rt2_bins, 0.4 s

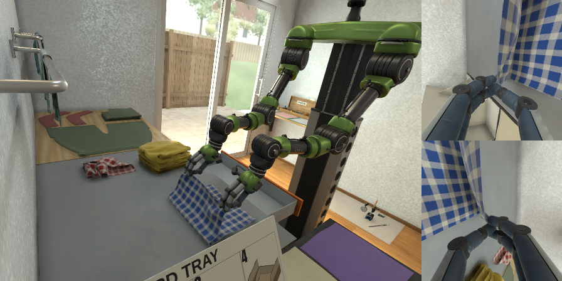R 794 -98 934, 81 0 -59, 59 1 81, 0, tips 0 -1 143, 12 2 147, -12 -2 145. L 794 138 933, 81 0 -59, -59 0 -81, 0, tips 0 3 144, 12 -1 147, -12 0 147. Base. Camera 1227 550 1382, -59 -72 -36, -80 59 12

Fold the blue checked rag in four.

0 106 128 114 128 135 128 255 128 128 128 128 128 128 128 128 128 106 128 114 129 135 128 255 128 128 128 128 128 128 128 128 128 128 128 128
